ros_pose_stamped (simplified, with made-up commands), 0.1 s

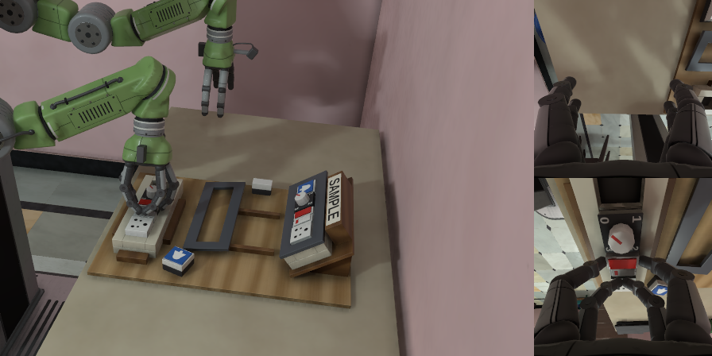R 371 -135 70, 0 -30 -95, 100 -1 0, 41, tips 18 -29 146, 18 28 146, -18 5 147, -18 -8 147. L 454 220 150, 0 0 -100, 0 -100 0, 126, tips 18 74 147, 18 -74 147, -18 -74 147, -18 74 147. Base. Camera 677 -1062 805, -6 82 -56, 99 11 6
right_pose: {position: {x: 0.3713, y: -0.1349, z: 0.0699}, orientation: {x: 0.703, y: 0.695, z: -0.109, w: 0.108}}
right_gripper: {position: 0.0412}
right_thumb: {thumb_x: 0.0184, thumb_y: -0.0288, thumb_z: 0.1461}
right_index: {index_x: 0.0184, index_y: 0.0285, index_z: 0.1462}
right_middle: {middle_x: -0.0184, middle_y: 0.0053, middle_z: 0.1470}
right_ring: {ring_x: -0.0184, ring_y: -0.0079, ring_z: 0.1469}
left_pose: {position: {x: 0.4541, y: 0.2197, z: 0.1496}, orientation: {x: -1.000, y: 0.000, z: 0.001, w: 0.000}}
left_gripper: {position: 0.1261}
left_thumb: {thumb_x: 0.0184, thumb_y: 0.0740, thumb_z: 0.1466}
left_index: {index_x: 0.0184, index_y: -0.0741, index_z: 0.1465}
left_middle: {middle_x: -0.0184, middle_y: -0.0741, middle_z: 0.1465}
left_ring: {ring_x: -0.0184, ring_y: 0.0741, ring_z: 0.1465}
base: {forward: 0.0000, left: 0.0000, turn_left: 0.000}

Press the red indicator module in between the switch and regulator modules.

right_pose: {position: {x: 0.3711, y: -0.1348, z: 0.0686}, orientation: {x: 0.703, y: 0.695, z: -0.110, w: 0.108}}
right_gripper: {position: 0.0436}
right_thumb: {thumb_x: 0.0184, thumb_y: -0.0302, thumb_z: 0.1461}
right_index: {index_x: 0.0184, index_y: 0.0304, index_z: 0.1462}
right_middle: {middle_x: -0.0184, middle_y: 0.0067, middle_z: 0.1460}
right_ring: {ring_x: -0.0184, ring_y: -0.0088, ring_z: 0.1458}
left_pose: {position: {x: 0.4543, y: 0.2195, z: 0.1496}, orientation: {x: -1.000, y: 0.000, z: 0.001, w: 0.000}}
base: {forward: 0.0000, left: -0.0001, turn_left: 0.000}
